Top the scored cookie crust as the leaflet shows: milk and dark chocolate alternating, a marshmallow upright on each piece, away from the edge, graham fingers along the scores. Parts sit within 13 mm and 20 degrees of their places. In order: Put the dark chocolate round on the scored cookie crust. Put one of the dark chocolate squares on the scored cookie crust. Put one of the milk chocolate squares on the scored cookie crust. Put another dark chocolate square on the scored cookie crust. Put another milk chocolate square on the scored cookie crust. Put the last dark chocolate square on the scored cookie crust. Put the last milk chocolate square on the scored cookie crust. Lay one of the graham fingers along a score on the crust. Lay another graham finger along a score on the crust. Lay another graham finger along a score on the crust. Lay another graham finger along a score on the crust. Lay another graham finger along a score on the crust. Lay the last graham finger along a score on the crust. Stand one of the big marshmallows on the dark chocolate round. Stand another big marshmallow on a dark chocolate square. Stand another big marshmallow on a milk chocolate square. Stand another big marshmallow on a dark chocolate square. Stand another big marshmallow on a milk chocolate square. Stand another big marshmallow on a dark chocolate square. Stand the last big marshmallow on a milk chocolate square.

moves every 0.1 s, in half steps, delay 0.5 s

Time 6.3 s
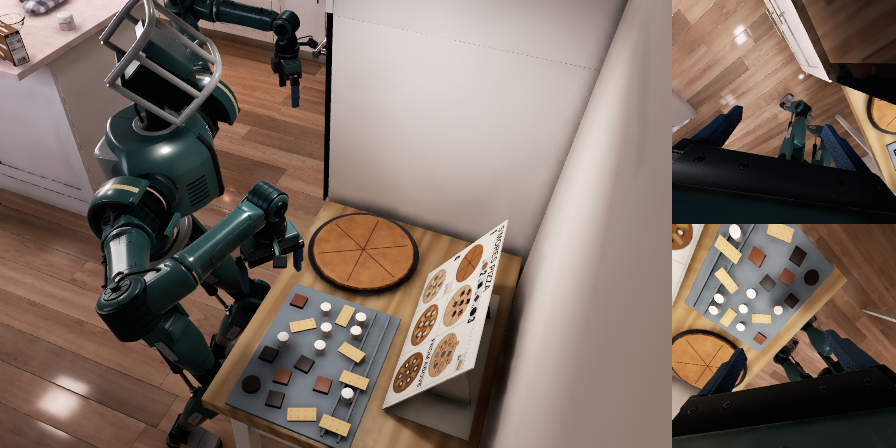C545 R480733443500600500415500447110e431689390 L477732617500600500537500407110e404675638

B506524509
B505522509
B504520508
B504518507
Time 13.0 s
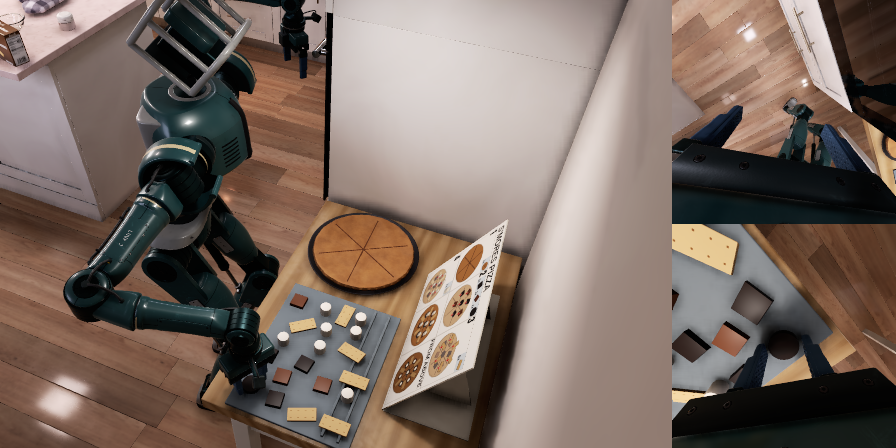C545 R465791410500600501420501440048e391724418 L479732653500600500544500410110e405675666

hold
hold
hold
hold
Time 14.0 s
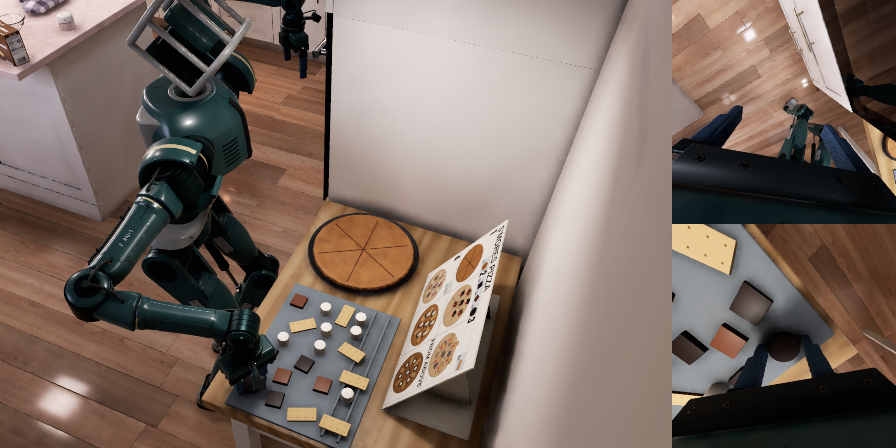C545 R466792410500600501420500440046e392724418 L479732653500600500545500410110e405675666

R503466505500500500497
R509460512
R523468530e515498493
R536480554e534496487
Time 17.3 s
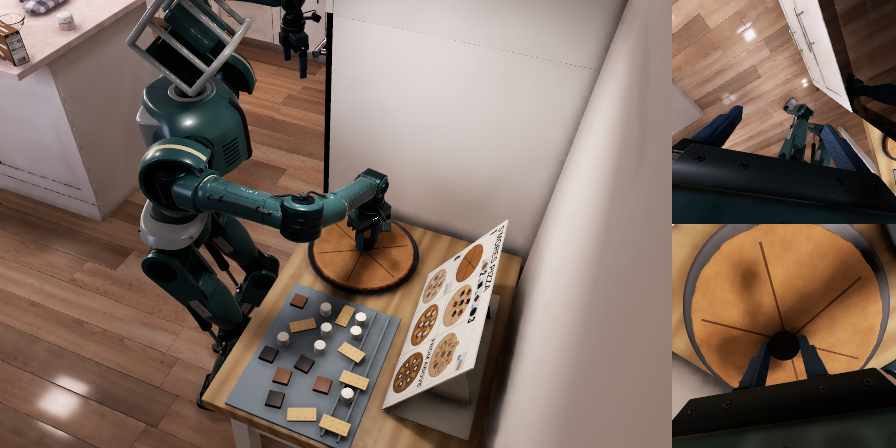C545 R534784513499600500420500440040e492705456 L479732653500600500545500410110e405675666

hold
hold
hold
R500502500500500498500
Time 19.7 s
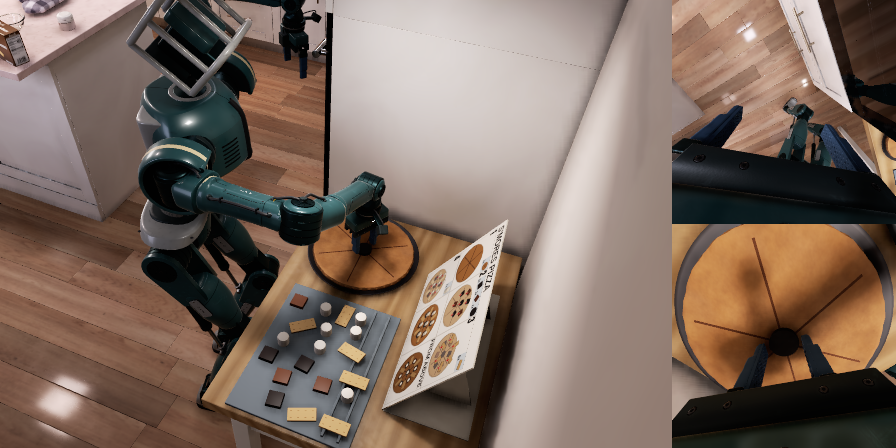C545 R532785513501600500419501441048e492707455 L479732653500600500545500410110e405675666

R425498395500536500500
R422500392500538502500e401494408
R422500390498540502500e390496415
R421500388498540502500
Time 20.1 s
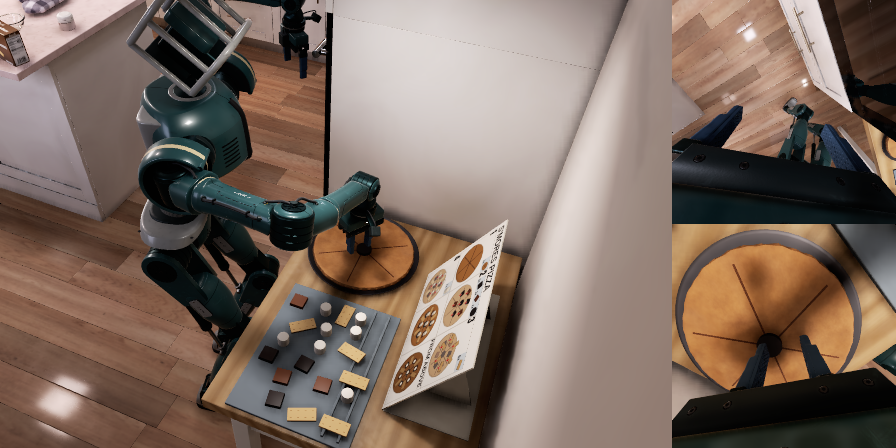C545 R525781503500600501413501451044e485703443 L479732653500600500545500410110e405675666

R419500388498540502500
R419502386498540502500
R421502386498540500500
R421502388500540500500
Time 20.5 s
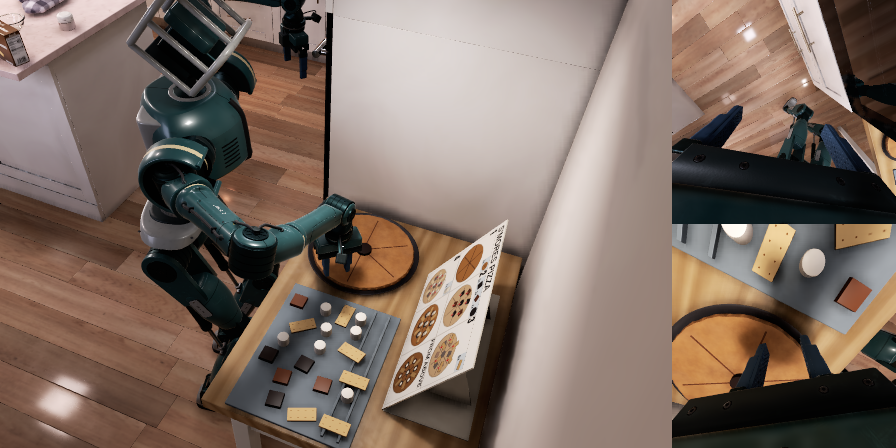C545 R509781480501600501403501477044e464702424 L479732652500600500544500410110e405675666

R422500392500538502500
R428500399498534502500
R441500416498528502500
R455502434498522502500e428528517
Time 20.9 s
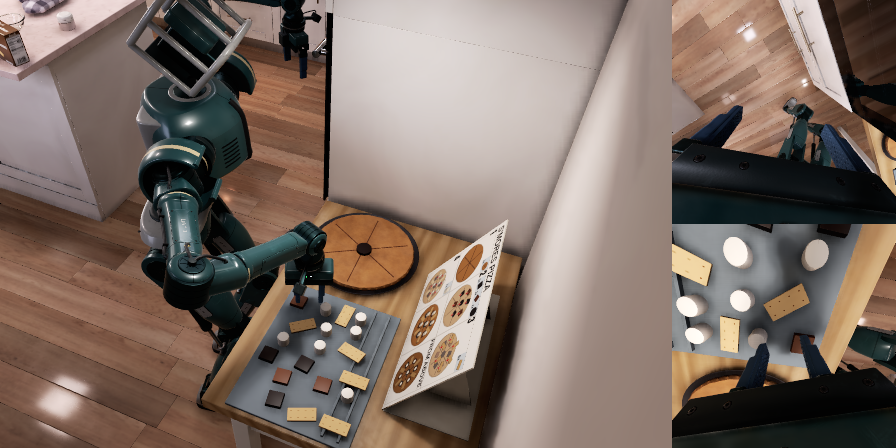C545 R494781459500600501400500503044e442706413 L479732652500600500545500410110e405675666

R472500455498516500500
R484500475498510500500
R494504489
R497506496
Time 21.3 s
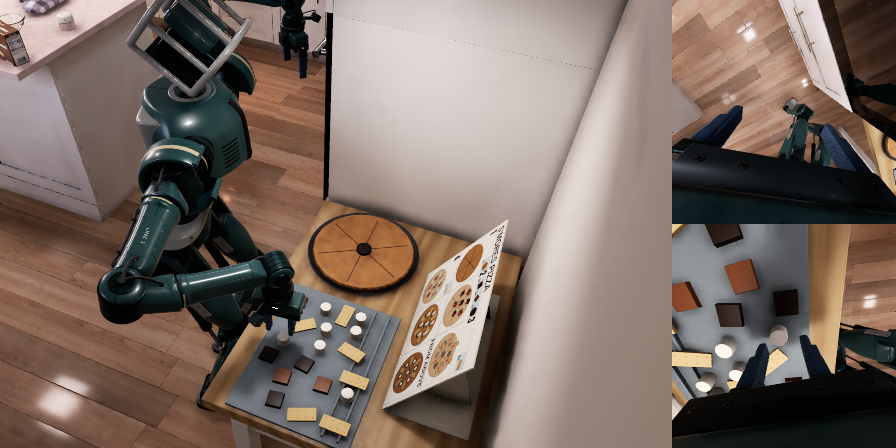C545 R479781438501600501404500529044e411715412 L479732652500600500545500410110e405675666

hold
R500502500
hold
hold
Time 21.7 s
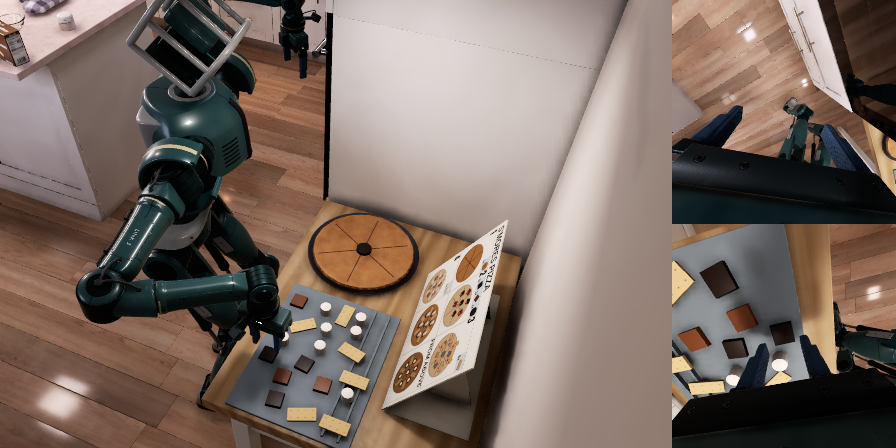C545 R473781429500600501408500539044e399720415 L479732653500600500545500410110e405675666

R502518500
R504534501498500500497
R504538501
R502532500
R500522500
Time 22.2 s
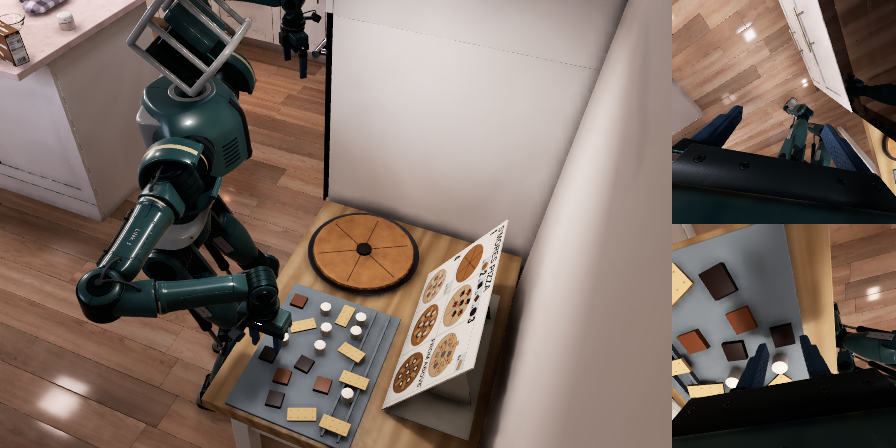C545 R473782429500600500408500539044e400720415 L479732653500600500544500410110e405675666

R498514500500500500497
hold
R500502500500500500497
hold
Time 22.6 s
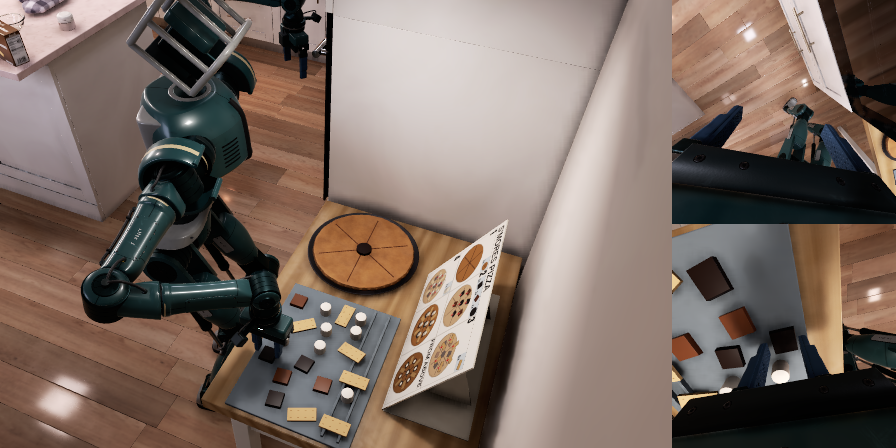C545 R474789429500600500408500539041e402718414 L479732653500600500544500410110e405675666

R500498500500500500497
R500488500
R500476502
R505466505
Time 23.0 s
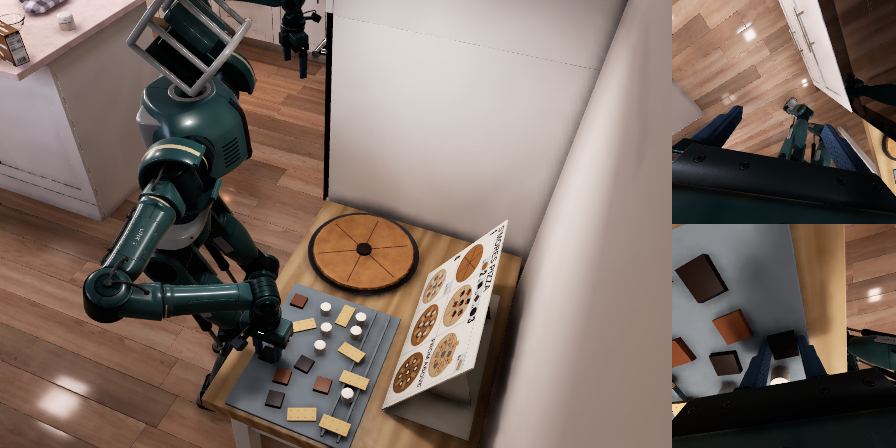C545 R474791429500600500408500539035e403718413 L479732653500600500545500410110e405675666

R510462510
R528468527
R548478545
R569486565
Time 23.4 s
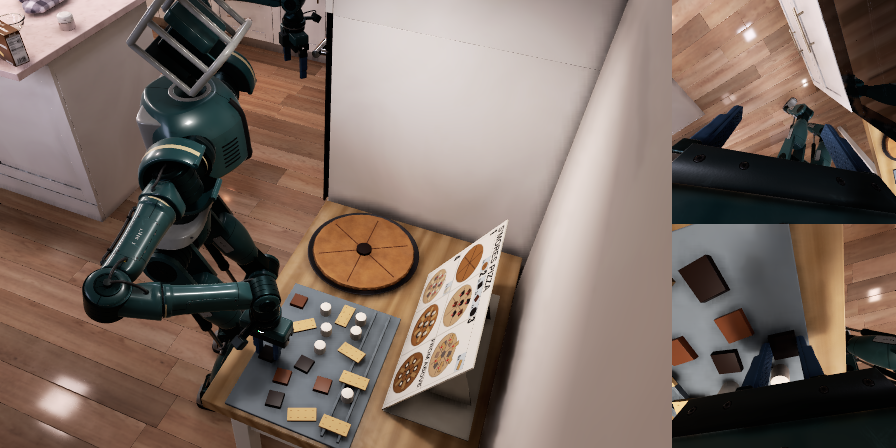C545 R474789429500600500408500539034e402718414 L479732652500600500545500410110e405675666

R585490582
R598492596
R603496599e658454522
R603498601
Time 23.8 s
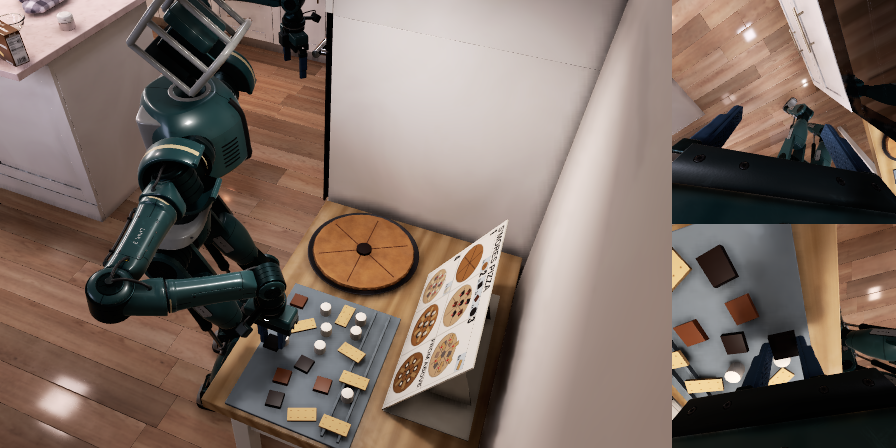C545 R479782435500600499408500539034e409716412 L479732652500600500545500410110e405675666

R603498601
R603500603
R605500601
R605500601e613496589
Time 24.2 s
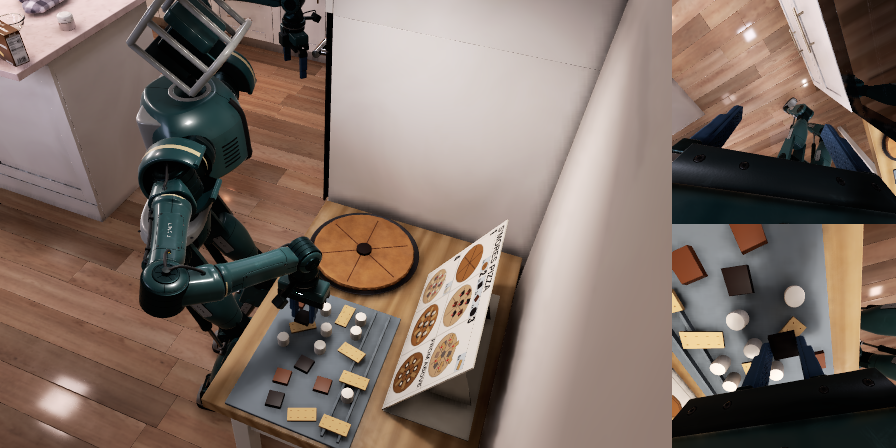C545 R499780454499600499408500539034e440707413 L479732652500600500544500410110e405675666

R605500599e600500595
R602502595502498498500e589508602
R597502590
R579506573
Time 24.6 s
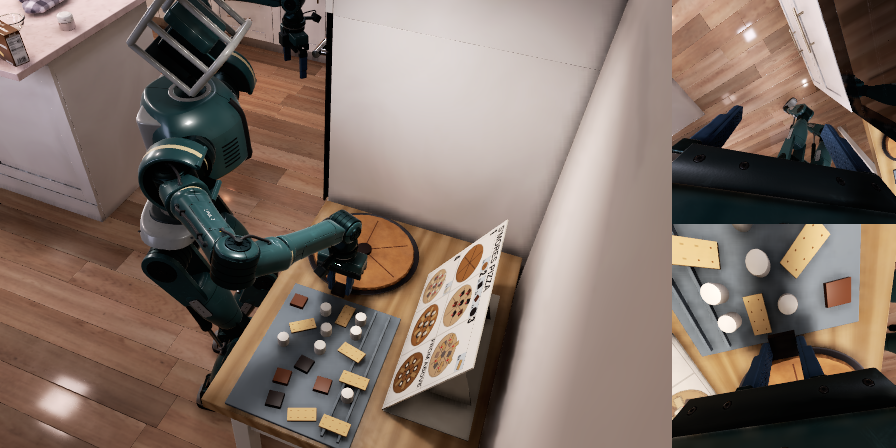C545 R518780473499600499408500539034e463703422 L479732652500600500544500410110e405675666

R561506555
R540506533
R522506518
R511506506
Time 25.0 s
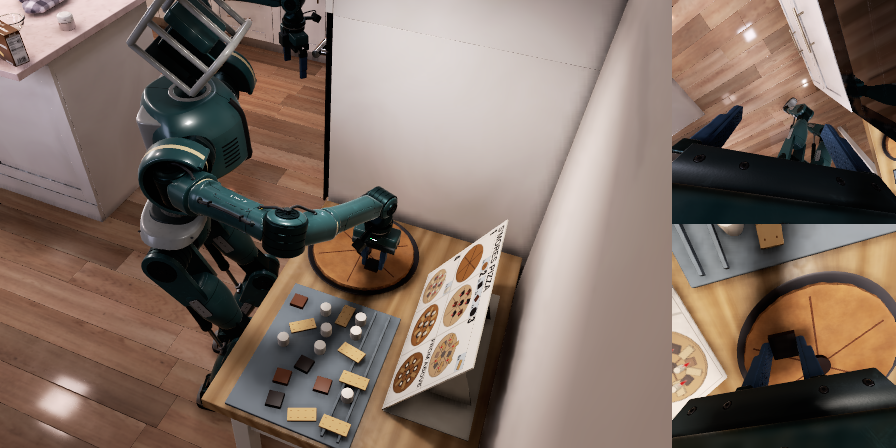C545 R539780494499600500408499538034e485703443 L479732653500600500545500410110e405675666

R504506501
hold
R500502498
hold
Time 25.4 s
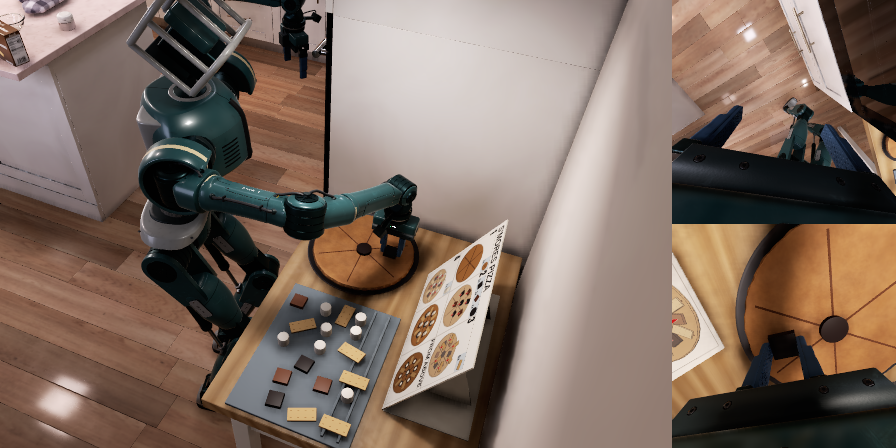C545 R551782505499600500408499538034e494707460 L479732653500600500545500410110e405675666

hold
R500512500
R500522500
R500526500
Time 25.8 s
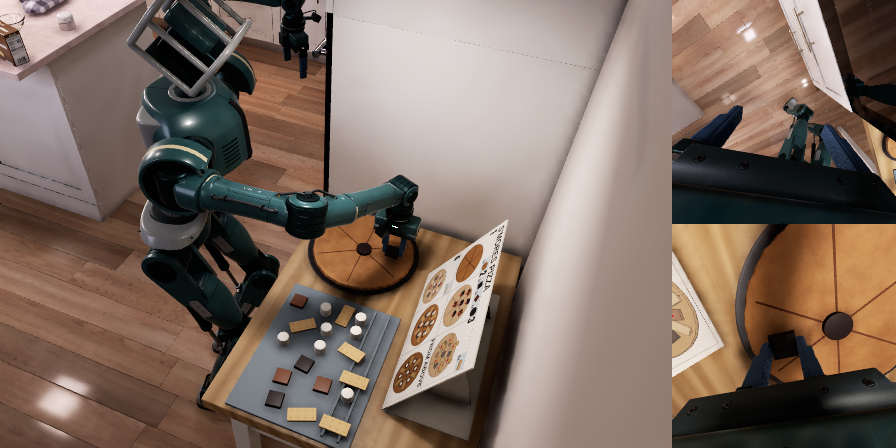C545 R551782506500600500408500538034e495708460 L479732653500600500545500410110e405675666

R500520500
R500514500
R500510500500500500507
hold
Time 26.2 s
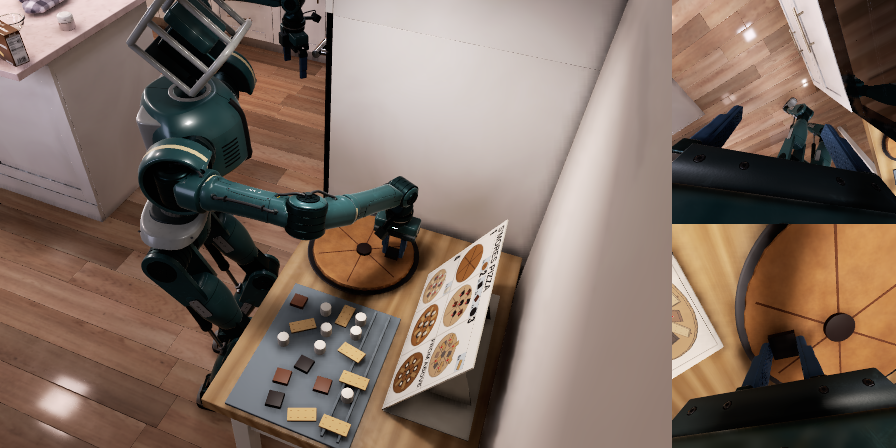C545 R551785505500600500408500538034e495709461 L479732653500600500545500410110e405675666

hold
hold
R500498498
R500488498
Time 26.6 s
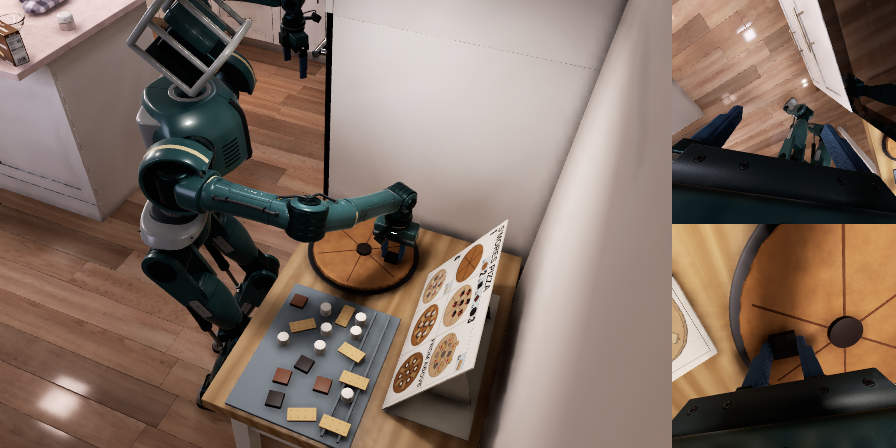C545 R551788505500600500408500538035e495711461 L479732653500600500544500410110e405675666

R500476500
R496464499
R489462494500500500504
R470472484
R449490470
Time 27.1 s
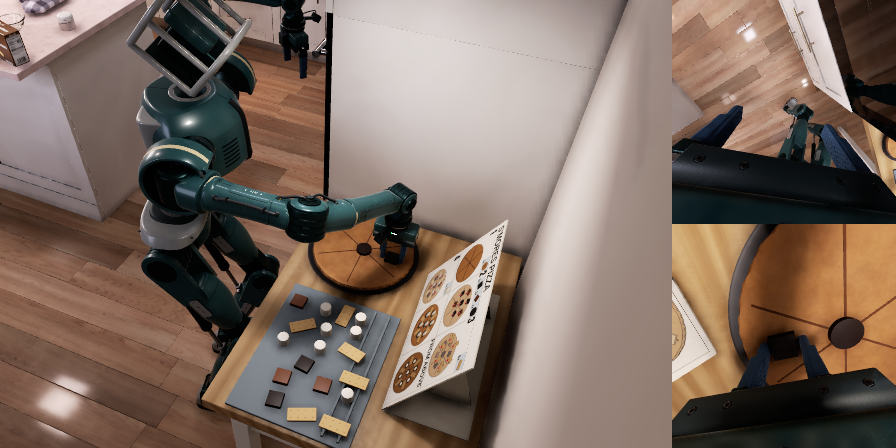C545 R551788505500600500408500538041e495711461 L479732653500600500544500410110e405675666

R425498456
R407500446e448478419
R395498440
R388500436
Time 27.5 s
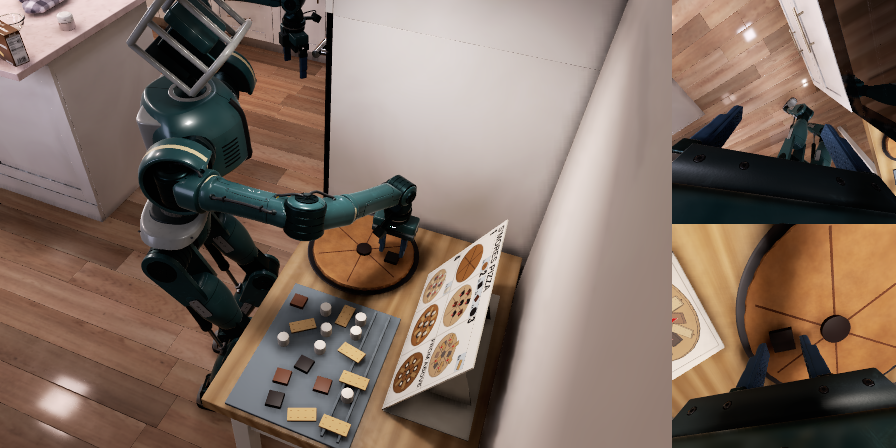C545 R548781504500600500408500538045e493706457 L479732653500600500545500410110e405675666

R386500434
R386500436
R391500439
R398500442e402502441
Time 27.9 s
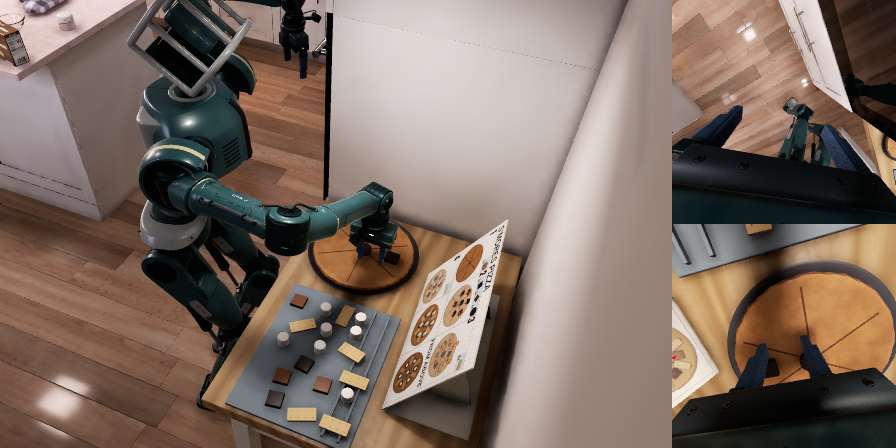C545 R533780495501600500408501538045e486703444 L479732652500600500545500410110e405675666

R416500450e413506455
R435500463
R458500476
R476500485
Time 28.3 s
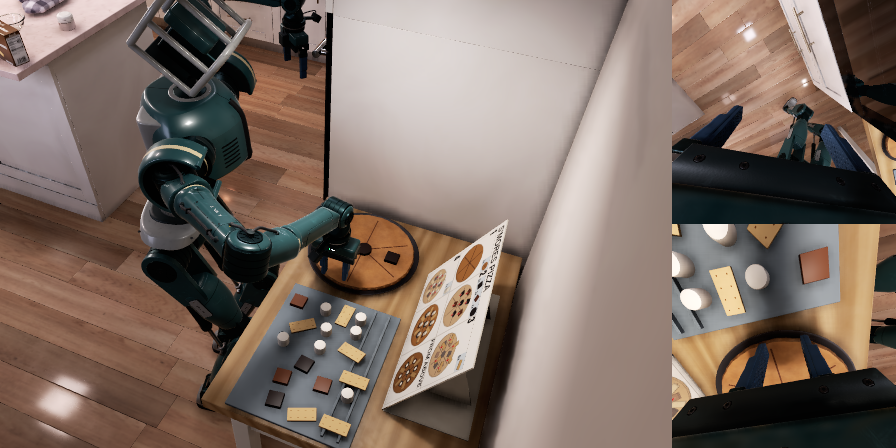C545 R506780480501600500408501538045e463703423 L479732653500600500545500410110e405675666

R490504492
R497506496
R500504500
hold
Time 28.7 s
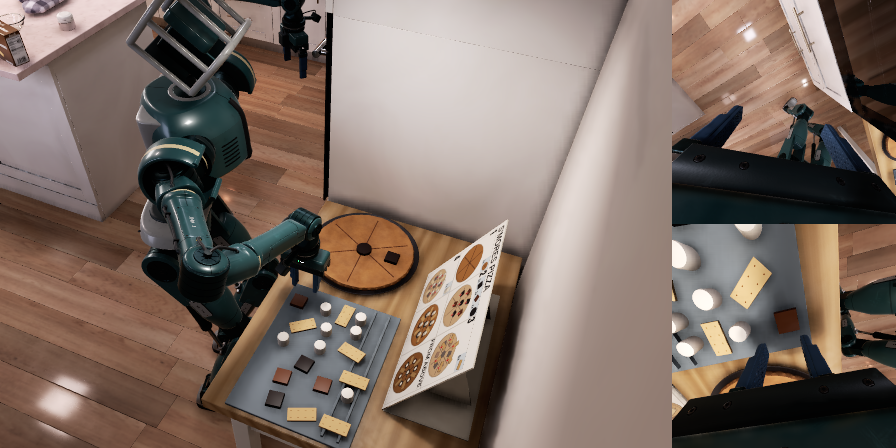C545 R492780471501600500408500538045e447704415 L479732652500600500545500410110e405675666

hold
hold
R497520495
R494538489500500500497
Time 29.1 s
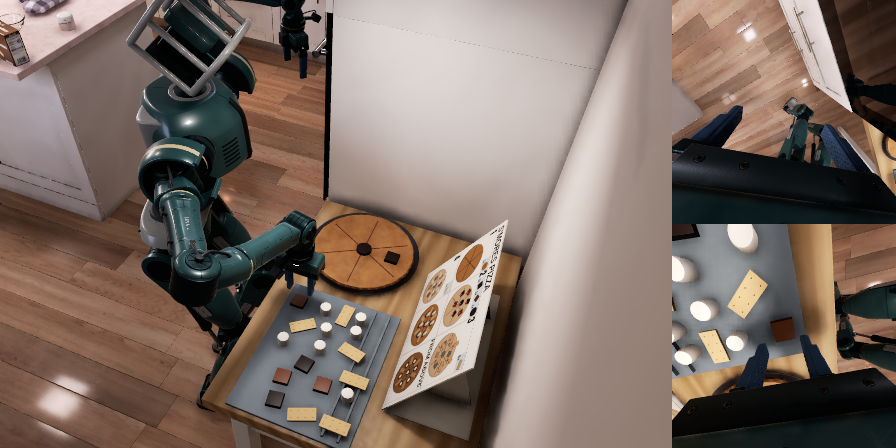C545 R491781470500600500408500538045e445705414 L479732653500600500544500410110e405675666

R494542491
R497534496
R500524500500500500497
R500514500e500514498
R500506500500500500497
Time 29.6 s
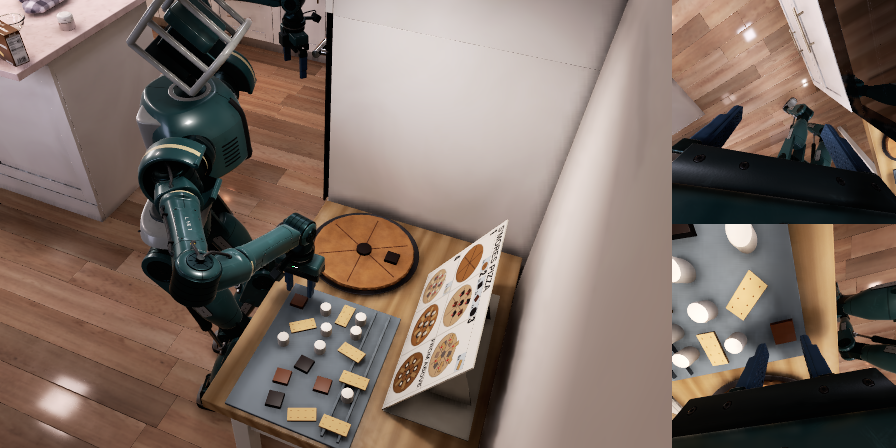C545 R490784470500600500408500538045e445706414 L479732653500600500544500410110e405675666

R500502500
R500500500500500500497
hold
R500500500
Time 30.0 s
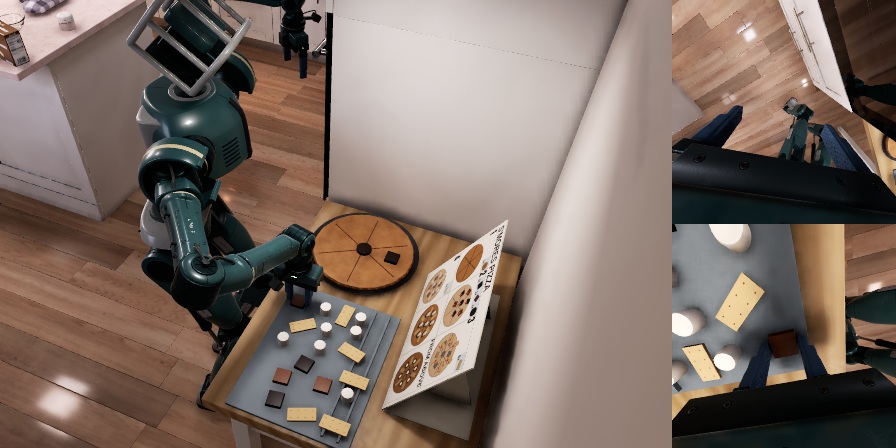C545 R490790469500600500408500538039e446708414 L479732653500600500545500410110e405675666

R500498500
R500488500
R500476502
R505466505500498500500
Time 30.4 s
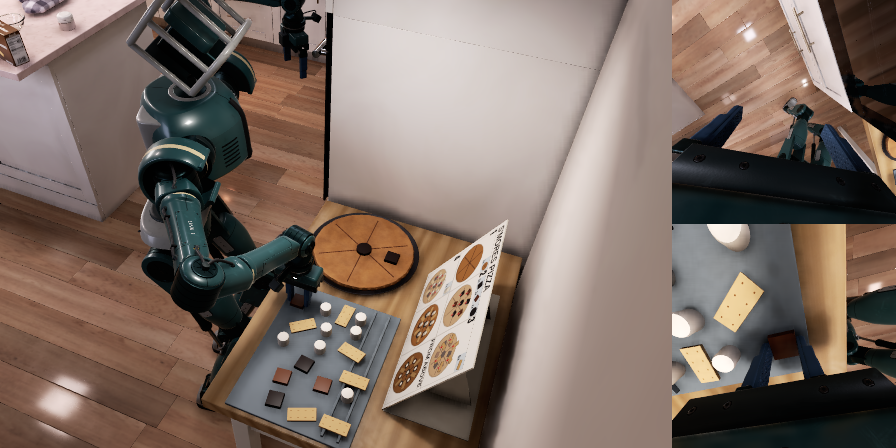C545 R490791469500600500408500538034e446709414 L479732653500600500545500410110e405675666

R510460510500496500500
R525468523500488500500
R541480538500480500500
R561486559500470500500
R577490574500462500500e606478557
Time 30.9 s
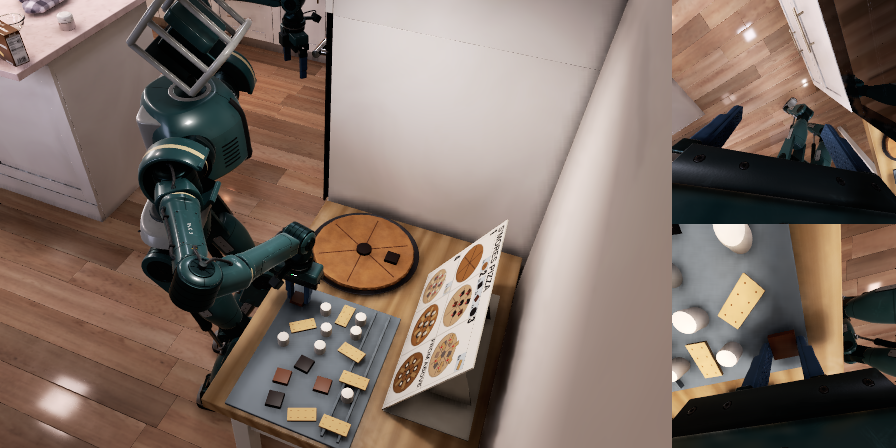C545 R490786469500600500407500538034e445708414 L479732653500600500545500410110e405675666

R585494582500456500500
R590496585500454500500
R592498589502452500500
R592500589502454500500
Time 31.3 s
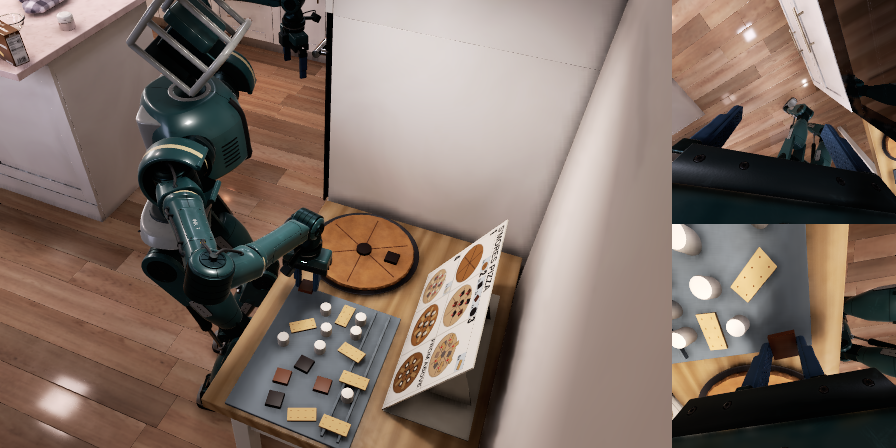C545 R498781477500600500403500524034e456706419 L479732652500600500544500410110e405675666

R592500587502454498500
R592500587502454498500
R587504584500456498500
R584506580500458498500e546512603
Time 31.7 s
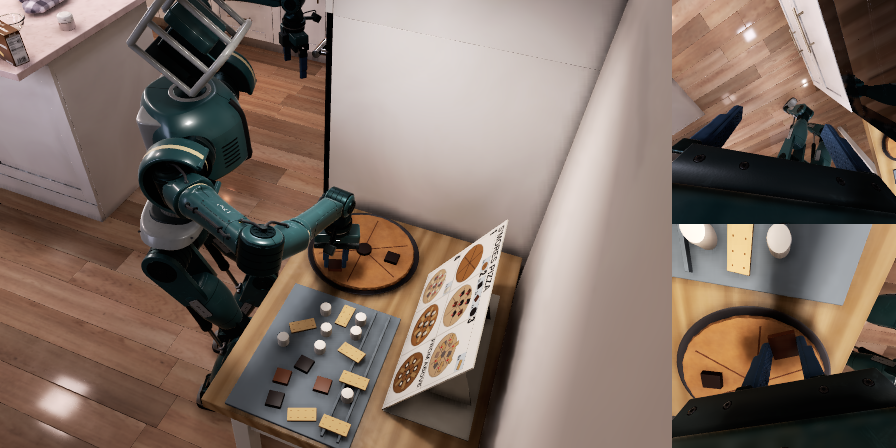C545 R515780493499600499400499496034e474703431 L479732653500600500545500410110e405675666

R569506563502464498500
R553506546502474500500
R534508527500484500500
R522508516500490498500
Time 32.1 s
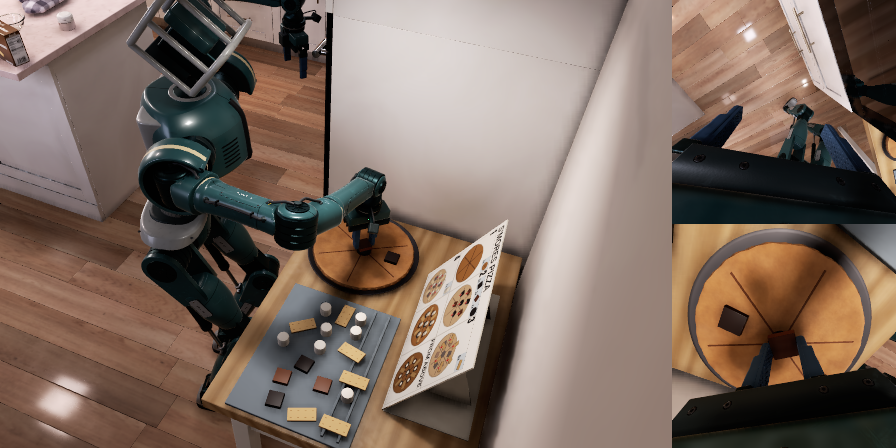C545 R536780514499600500409499459034e493707456 L479732652500600500545500410110e405675666

R509508506
R502508502
hold
hold
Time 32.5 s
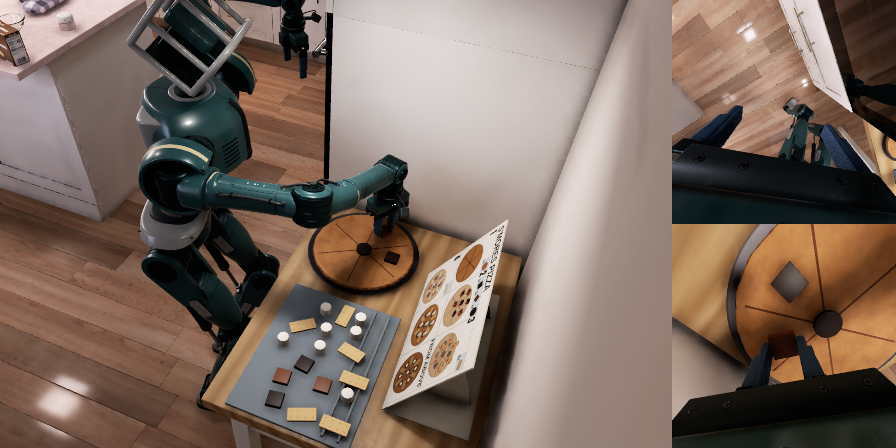C545 R548781525499600500419499441034e498710472 L479732653500600500545500410110e405675666

hold
R502510500
R502520502
R500524502
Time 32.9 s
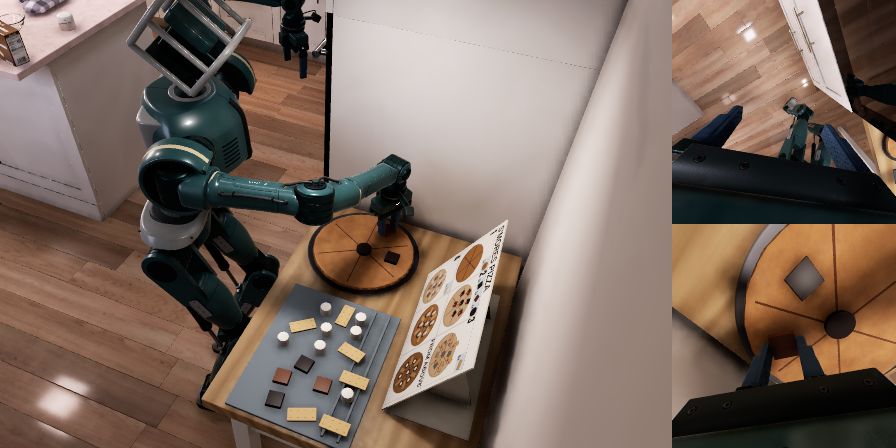C545 R549783526500600500420500440034e498711474 L479732652500600500544500410110e405675666

R500518500
R498512500
R500508500502498500507
hold
R500502500500500500500
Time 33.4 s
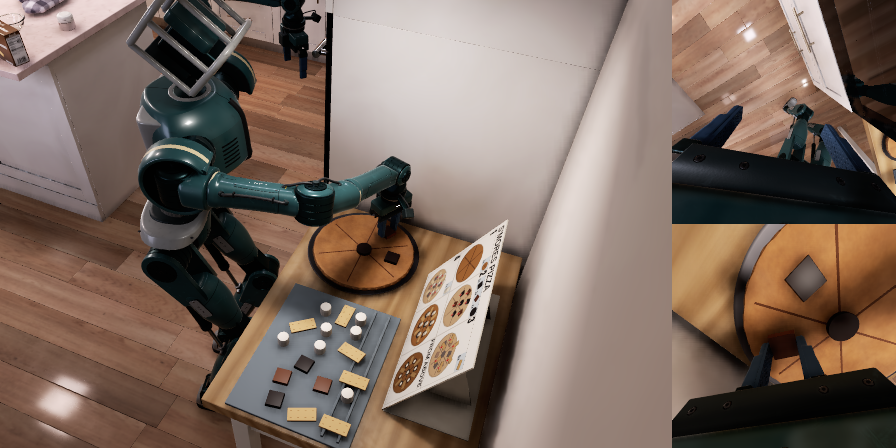C545 R549785526500600500420500440034e499712474 L479732653500600500545500410110e405675666

hold
R500498500
R500488500
R500476500
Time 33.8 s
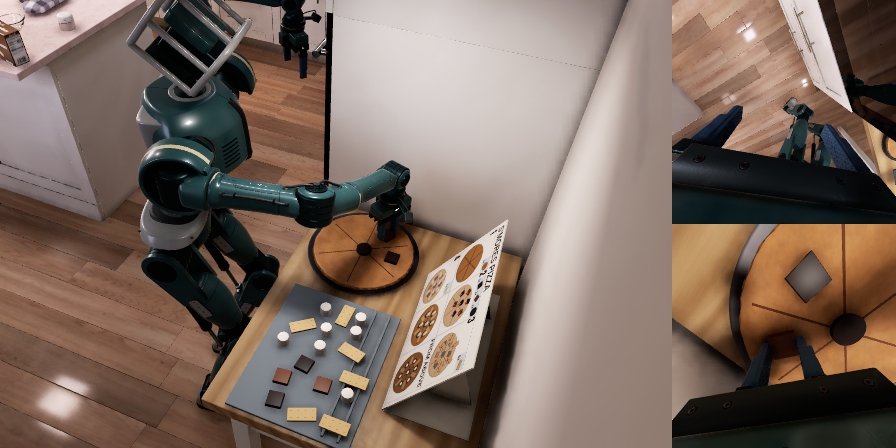C545 R549788526500600500421500439041e499714474 L479732653500600500544500410110e405675666

R497464496
R493462487500498500504
R485474466500496500500
R472492447500494500500
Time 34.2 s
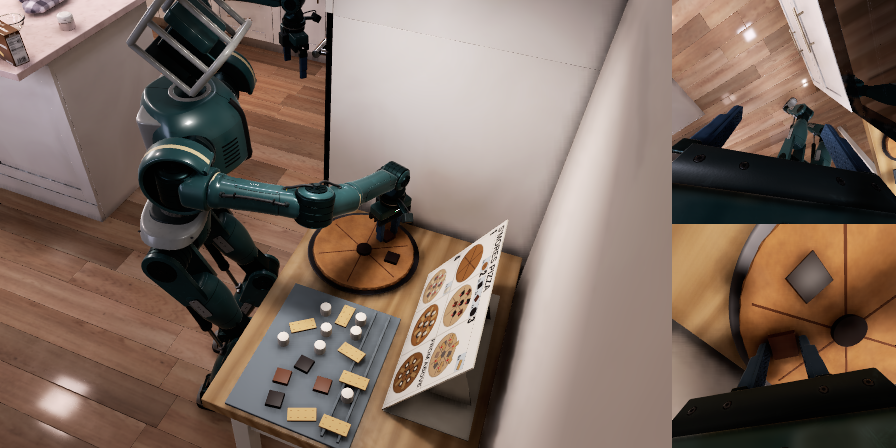C545 R549788526500600500421500439041e499713474 L479732653500600500545500410110e405675666

R458500419500492500500
R448500399500488500500
R441500386500486500500
R440500382500486502500
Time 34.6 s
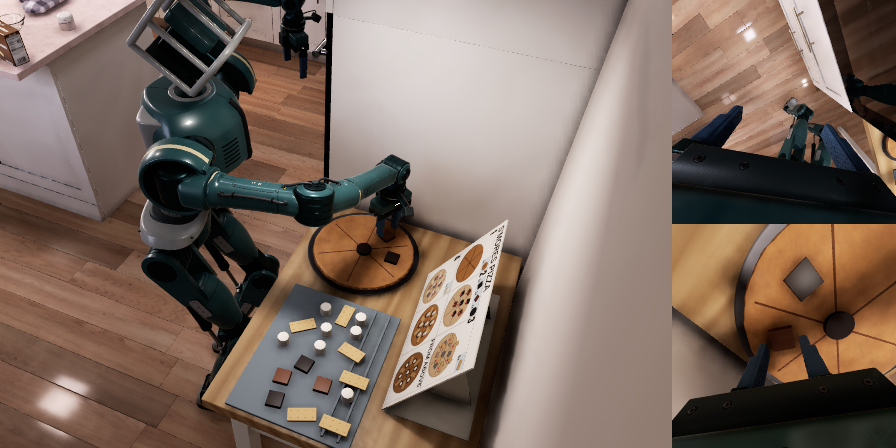C545 R548781525500600500421500439045e498710472 L479732653500600500545500410110e405675666

R438500378500486502500e424486400
R438500378498486502500e417490409
R436500379498486500500e409498415
R438502378500486500500e397504419
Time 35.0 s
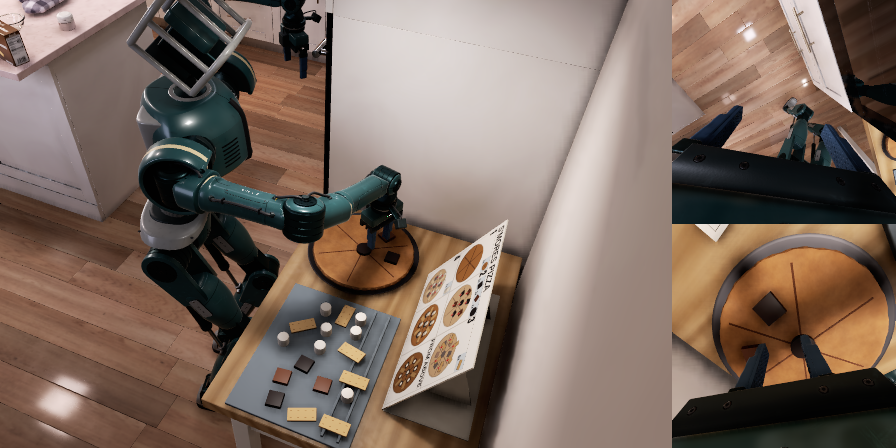C545 R540780509501600500425501434045e492707454 L479732653500600500545500410110e405675666

R437500376500486502500e393506430
R438500378498486502500e390508442
R438500380498486502500e390514452
R438500380500488500500e390514464
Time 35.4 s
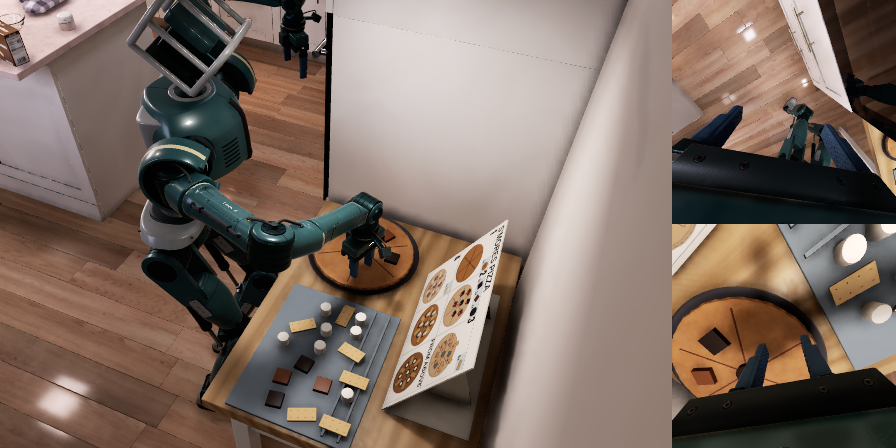C545 R527780484501600500432501427045e476705433 L479732653500600500544500410110e405675666

R440500382500488500500
R444502391498488500500
R455500411498490500500
R466500434498492502500
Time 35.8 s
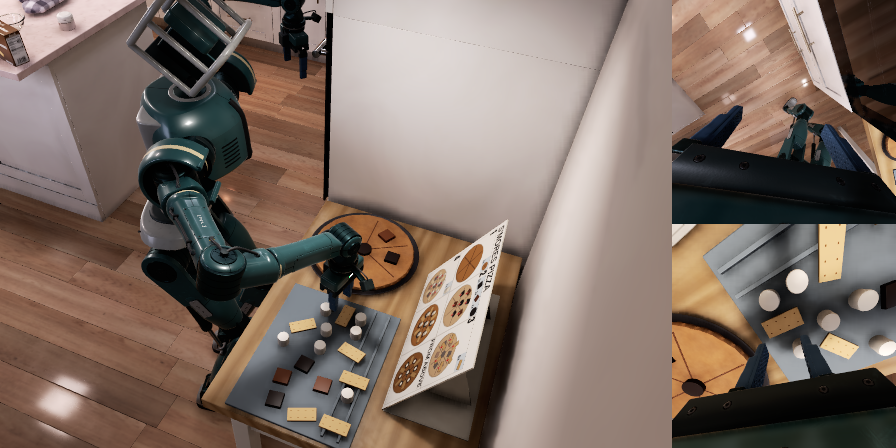C545 R512781455501600500441501419045e447708415 L479732652500600500544500410110e405676666

R478500456500494502500
R488500474
R496504489
R499506496498500500500
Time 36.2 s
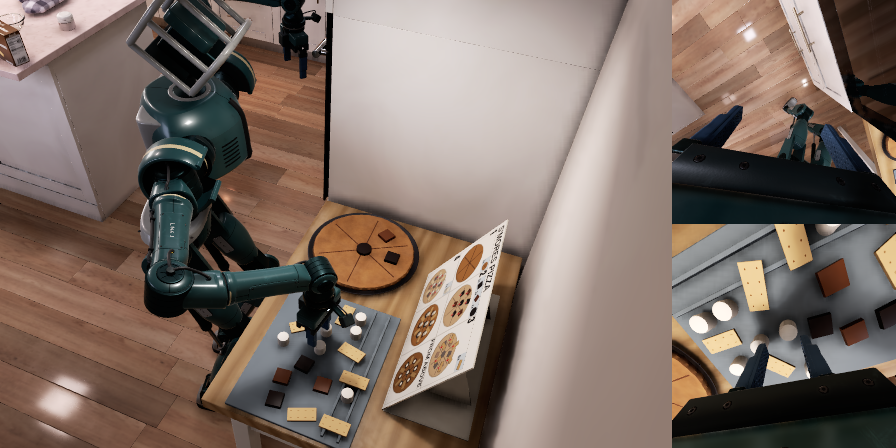C545 R501781433501600500448501415045e431710411 L479732652500600500545500410110e405675666

R500504500
hold
hold
R498518502
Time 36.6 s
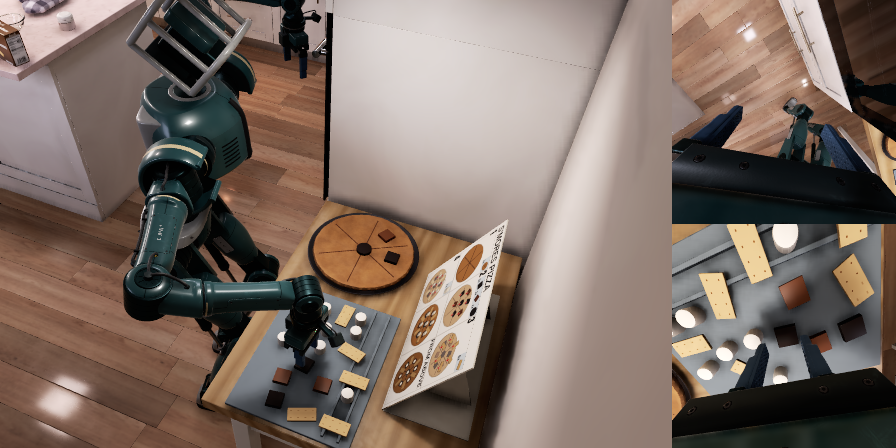C545 R496781423500600501452501412045e423711411 L479732652500600500544500410110e405675666

R498536502500500498497
R498542500
R500536500500500500497
R500524500
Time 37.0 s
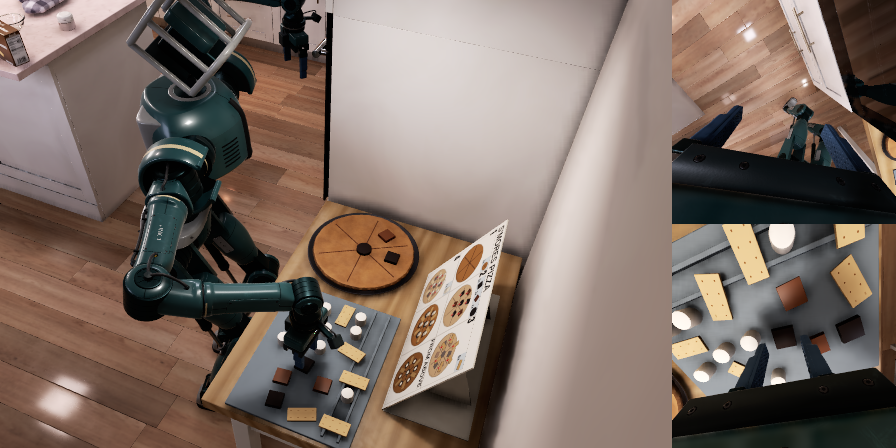C545 R496781422500600500452500412045e423712411 L479732653500600500544500410110e405675666

R500514500500500500497
R500506500
R500502500500500500497
hold
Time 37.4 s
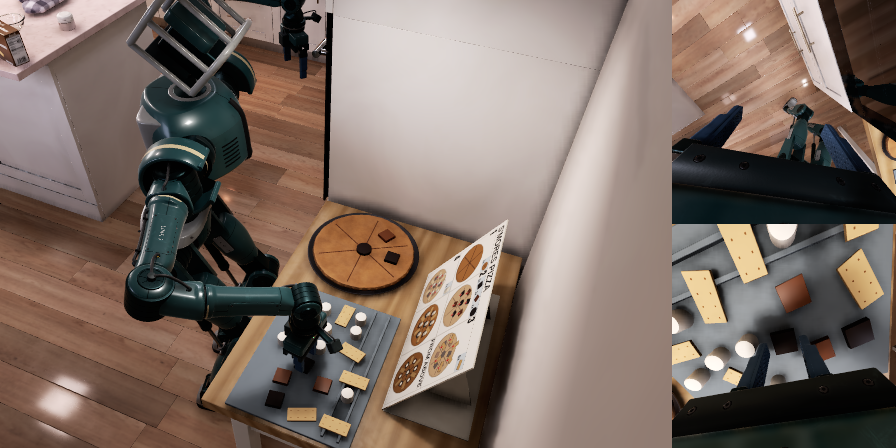C545 R495788423500600500452500412040e425712411 L479732652500600500544500410110e405675666

R500498500500500500497
R500488500
R500476502
R501466506
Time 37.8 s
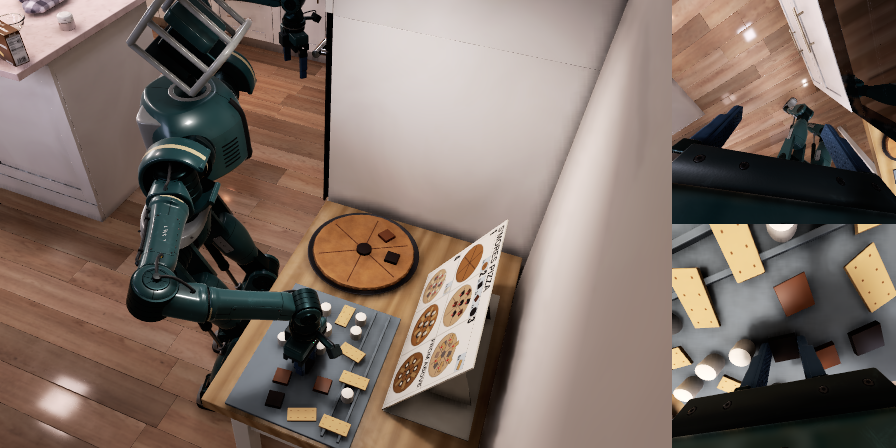C545 R495791423500600500452500412035e425712411 L479732653500600500545500410110e405675666

R505462513500498500500
R511468534500494500500
R519478559500490500500
R526486586500486500500
